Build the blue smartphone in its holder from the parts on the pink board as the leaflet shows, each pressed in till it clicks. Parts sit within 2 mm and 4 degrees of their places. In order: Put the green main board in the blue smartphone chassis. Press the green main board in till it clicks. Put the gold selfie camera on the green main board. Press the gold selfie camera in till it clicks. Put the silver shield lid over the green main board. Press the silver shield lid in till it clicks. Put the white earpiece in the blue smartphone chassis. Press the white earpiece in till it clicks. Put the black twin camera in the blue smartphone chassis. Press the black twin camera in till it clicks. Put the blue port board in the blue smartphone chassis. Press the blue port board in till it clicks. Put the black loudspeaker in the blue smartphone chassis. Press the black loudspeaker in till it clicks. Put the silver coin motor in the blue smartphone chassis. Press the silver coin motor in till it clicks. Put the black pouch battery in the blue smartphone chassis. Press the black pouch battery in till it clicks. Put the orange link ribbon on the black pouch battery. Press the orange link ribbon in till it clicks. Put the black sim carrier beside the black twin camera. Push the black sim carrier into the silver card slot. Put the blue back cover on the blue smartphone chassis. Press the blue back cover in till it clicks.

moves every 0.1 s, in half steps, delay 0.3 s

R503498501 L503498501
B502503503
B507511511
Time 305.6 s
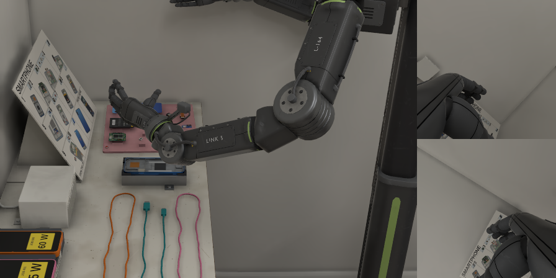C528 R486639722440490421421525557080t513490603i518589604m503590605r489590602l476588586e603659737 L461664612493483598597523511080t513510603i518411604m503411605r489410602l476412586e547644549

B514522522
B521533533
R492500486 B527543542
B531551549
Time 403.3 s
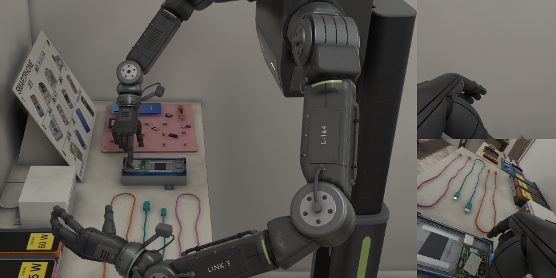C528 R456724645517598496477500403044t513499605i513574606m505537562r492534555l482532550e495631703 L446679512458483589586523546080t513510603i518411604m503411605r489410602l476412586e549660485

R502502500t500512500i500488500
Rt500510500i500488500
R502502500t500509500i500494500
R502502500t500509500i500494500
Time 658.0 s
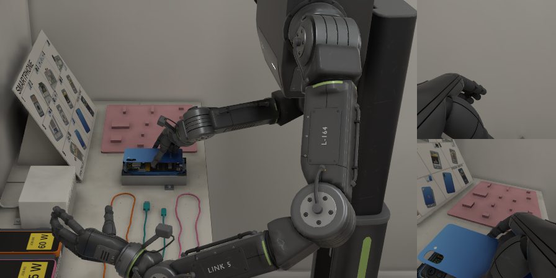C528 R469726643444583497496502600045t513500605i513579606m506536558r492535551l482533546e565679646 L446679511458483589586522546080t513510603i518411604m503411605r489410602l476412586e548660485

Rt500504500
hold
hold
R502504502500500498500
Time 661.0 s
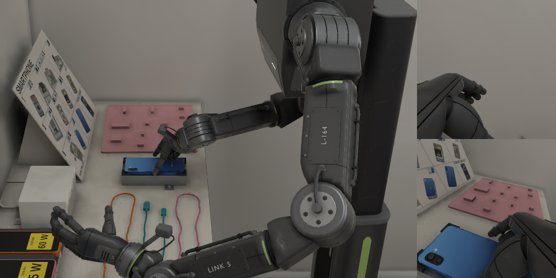C528 R470729643446584497494500600056t513492604i513586605m506536562r492534555l482533549e565679646 L446679512458483589586522546080t513510603i518411604m503411605r489410602l476412586e548660485

hold
R502492502
hold
hold
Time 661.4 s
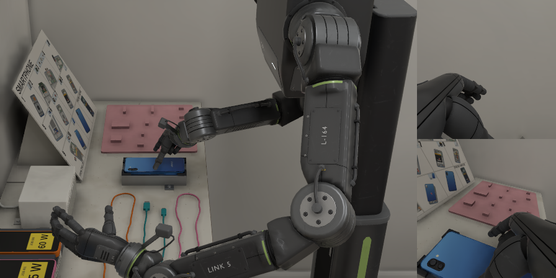C528 R470724642446584497494500600057t513492604i513586605m506536562r492534555l482533550e566679646 L446679511458483589586522546080t513510603i518411604m503411605r489410602l476412586e548660485

hold
Rt504503501i500502499m500500501
Rt526518501i502511496m499502515r500499504l500500501
Rt546543491i506524487m498523538r498508529l500500514
Rt544564474i508531480m498567536r495543545l493519534
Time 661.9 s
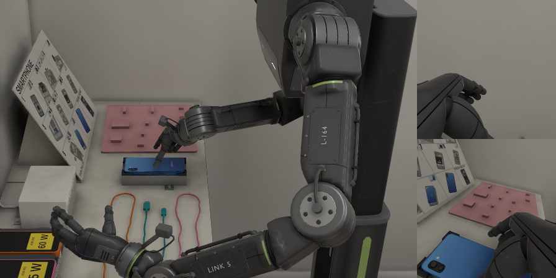C528 R470724642446584497494500600055t516494605i513586605m506536563r492534555l482533550e566679646 L446679512458483589586522546080t513510603i518411604m503411605r489410602l476412586e548660485

Rt515572461i508524481m499583510r493580525l484556529
Rt488555467i505513488m500567484r495573500l484566507
Ri502505494r499541485l491548487
Rt490508496i499499501m500509492l498519487
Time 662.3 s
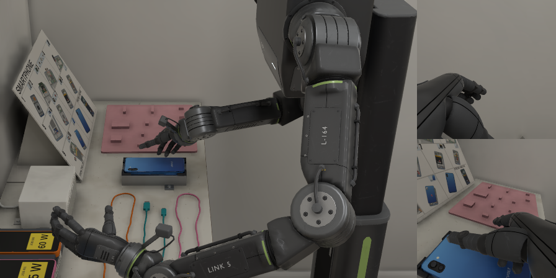C528 R470724642446584497494500600037t568556580i520615588m503597605r486576602l475554586e566679646 L446679512458483589586522546080t513510603i518411604m503411605r489410602l476412586e548660485

Rt496496504i494481515m500483512r501496503l500504496
Rt494484510i492455523m500439516r502464513l502483511
Rt486473509i493440517m501416487r505428497l509448510
Rt477465501i498446504m502435461r505430466l514436485
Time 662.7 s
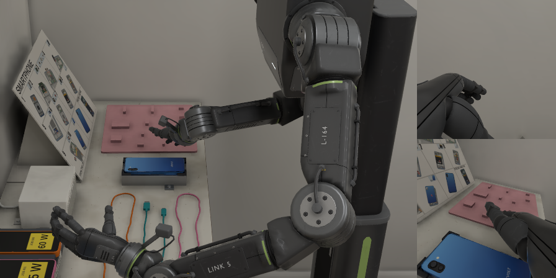C528 R470724642446584497494500600021t550583565i520612590m503623592r485615589l466601574e566679646 L446679512458483589586522546080t513510603i518411604m503411605r489410602l476412586e548660485

Rt477468495m501472462r504459459l511454465
Rt484479494l508484469
Rt493491497i500496499m501499495
Rt496496499i500498500m501500498r500500495l501500496
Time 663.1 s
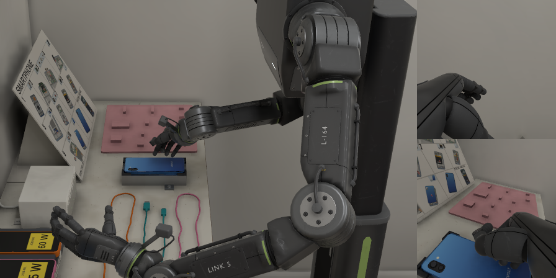C528 R470724642446584497494500600000t527548571i514546606m505538568r491535567l479534565e566679646 L446679512458483589586522546080t513510603i518411604m503411605r489410602l476412586e548660485

R502504502t498498499i501496499m500500499l500500498
R502514502i500498499
R502522502
R502524502
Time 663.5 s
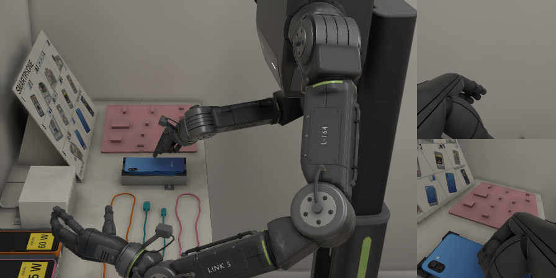C528 R470724642446584497494500600000t518537568i515540605m505537563r492533556l481532550e566679646 L446679512458483589586522546080t513510603i518411604m503411605r489410602l476412586e548660485

R502524502
R502522504i500501501
R502522504
R502520502e492502506
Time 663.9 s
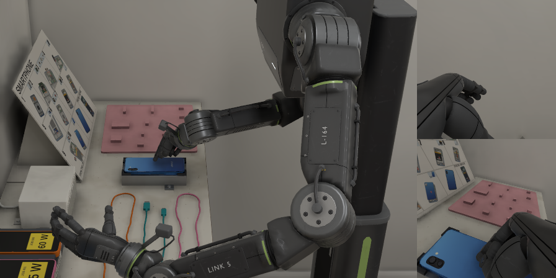C528 R470728642446584497494500600000t518537567i515538604m505537563r492533556l481532550e566679645 L446679512458483589586522546080t513510603i518411604m503411605r489410602l476412586e548660485

R502520502
R502522500i499503501
hold
Ri499505502
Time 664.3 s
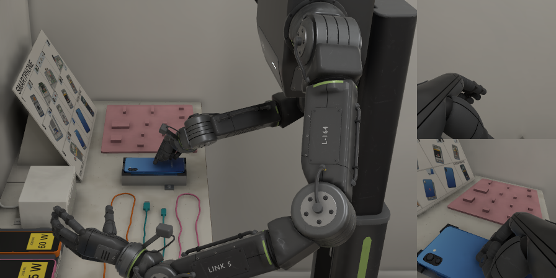C528 R470729643445583497495500600000t518537567i515537603m505537563r492533556l481532550e565679646 L446679512458483589586523546080t513510603i518411604m503411605r489410602l476412586e548659485

R502514498i498506502
R502502498
R502490498
R502482500
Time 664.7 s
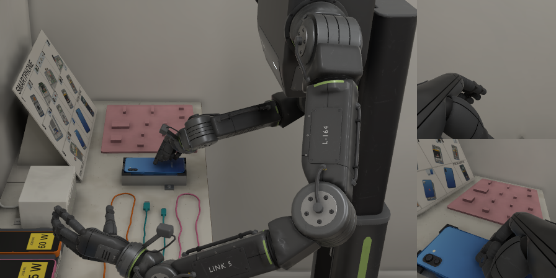C528 R470730643445583497494500600000t518537567i515537603m505537563r492533556l481532550e565679647 L446679512458483589586523546080t513510603i518411604m503411605r489410602l476412586e548660485

R502478502i499505501
R502482502i500501500
hold
hold
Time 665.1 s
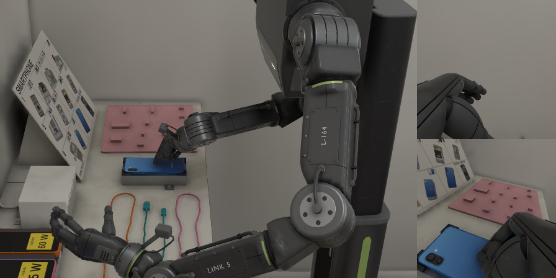C528 R470728642446584497494500600000t518537567i514540605m505537563r492533556l481532550e566679646 L445679512458483589586522546080t513510603i518411604m503411605r489410602l476412586e548660485

Ri500501501
hold
R502496502
R502482504500498500500
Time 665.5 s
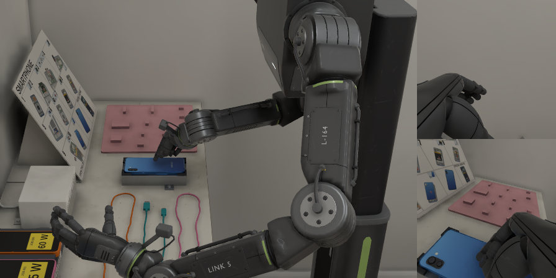C528 R470727642446584497494500600000t518537567i515539604m505537563r492533556l481532550e566679646 L446679511458483589586522546080t513510603i518411604m503411605r489410602l476412586e548660485

R502464504500496500500
R504446510500486500500
R507438516500474502500e525488555
R509440526500460502500
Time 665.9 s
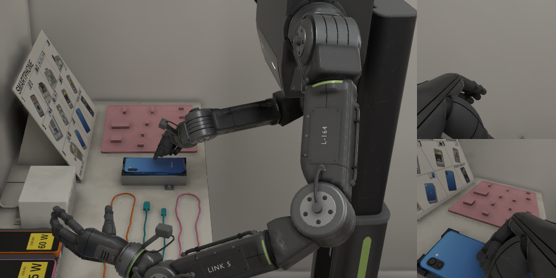C528 R470723642446584496493500600000t518537567i515540604m505537563r492533556l481532550e566679646 L446679512458483589586522546080t513510603i518411604m503411605r489410602l476412586e548660485

R511448529498448502500
R512454533498440502500
R512460535498434502500
R512464535498432504500e512426660
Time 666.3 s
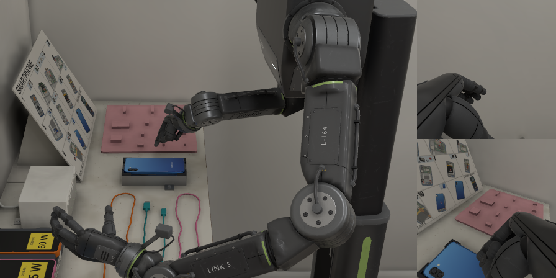C528 R471715645447584487475500597000t518537567i515540604m505537563r492533556l481532550e571676657 L446679512458483589586523546080t513510603i518411604m503411605r489410602l476412586e548660485

R512472535498432504500e498410662
R511478531498436502500e485404653
R511486529498440502500e474402633
R509492526498448500500
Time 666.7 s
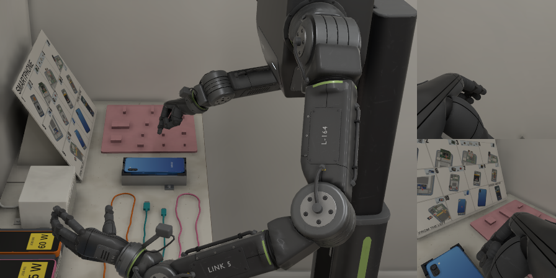C528 R474708651456583466438500578000t518537567i515540604m505537563r492533556l481532550e573666681 L446679512458483589586523546080t513510603i518411604m503411605r489410602l476412586e548660485

R509496524498454500500
R507498520498460500500
R507498516498468500500
R504500510498480502500
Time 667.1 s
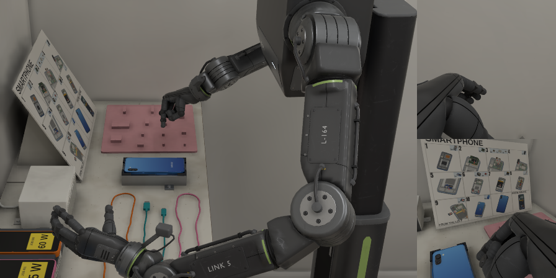C528 R475707654468582454418500557000t518537567i515540604m505537563r492533556l481532550e569651701 L446679512458483589586523546080t513510603i518411604m503411605r489410602l476412586e548660485

R504500506498490500500
hold
hold
hold
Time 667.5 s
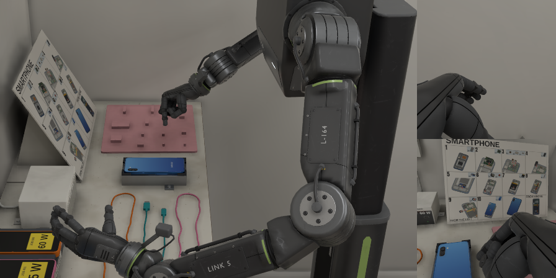C528 R476707656473582449412500547000t518537567i515540604m505537563r492533556l481532550e566644707 L446679512458483589586523546080t513510603i518411604m503411605r489410602l476412586e548660485

Ri500501500
Rt499500507i499508502m500500503
Rt498493525i499524504m499504518r500499511l501499505
Rt496472535i501536502m498523536r499507531l500501522
Rt496457527i502534499m499543536r497538544l497521538
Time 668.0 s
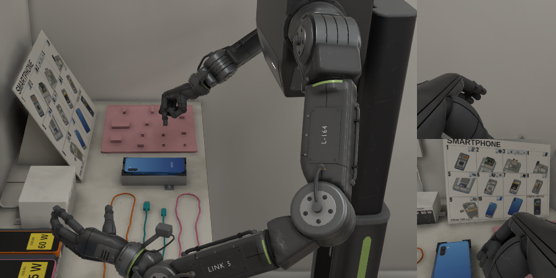C528 R476707656474582449412501547000t518537572i514545606m505537565r492533557l481532550e565643708 L446679512458483589586523546080t513510603i518411604m503411605r489410602l476412586e548660485

Rt497462512i502526496m501543522r498552533l494550531
Rt499477500i503514497m499530506r499543513l495550513
Ri502506498m500515500r500523500l499530498
Rr500511498l501511495
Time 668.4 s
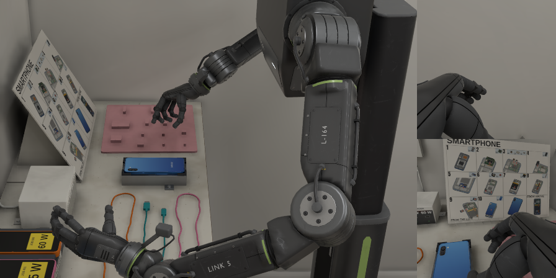C528 R476707656474582449412501547067t513499605i516583606m504575605r490565603l478553590e565643708 L446679512458483589586523546080t513510603i518411604m503411605r489410602l476412586e548660485

Rl500506497
hold
hold
hold
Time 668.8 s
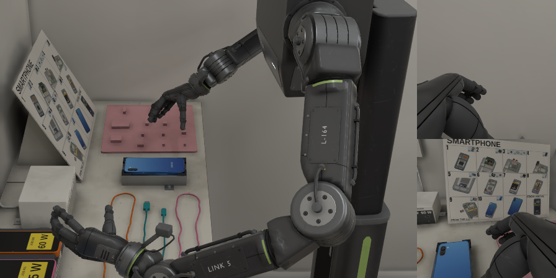C528 R476707656474582449412501547080t513490603i517586605m504589605r489590602l477585587e565643708 L446679512458483589586523546080t513510603i518411604m503411605r489410602l476412586e548660485

hold
hold
hold
hold
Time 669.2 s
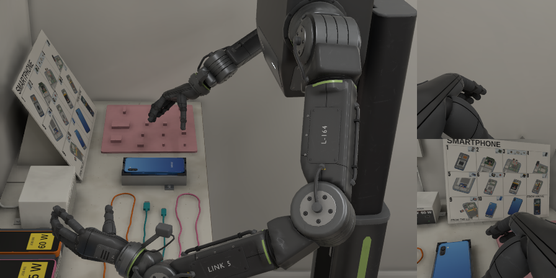C528 R476707656474582449412501547080t513490603i517586605m504589605r489590602l476588586e565643708 L446679512458483589586523546080t513510603i518411604m503411605r489410602l476412586e548660485

hold
hold
hold
hold
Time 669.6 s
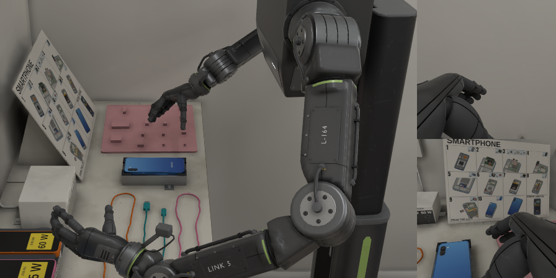C528 R476707656474582449412501547080t513490603i517586605m504589605r489590602l476588586e565643708 L446679512458483589586523546080t513510603i518411604m503411605r489410602l476412586e548660485

hold
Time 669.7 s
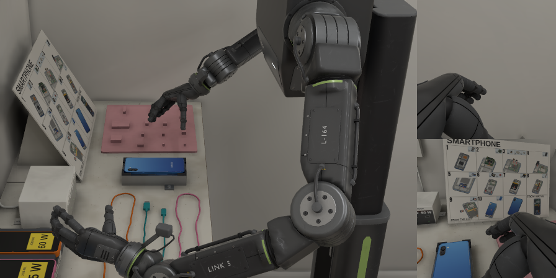C528 R476707656474582449412501547080t513490603i517586605m504589605r489590602l476588586e565643708 L446679512458483589586523546080t513510603i518411604m503411605r489410602l476412586e548660485

hold
hold
hold
hold
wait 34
done
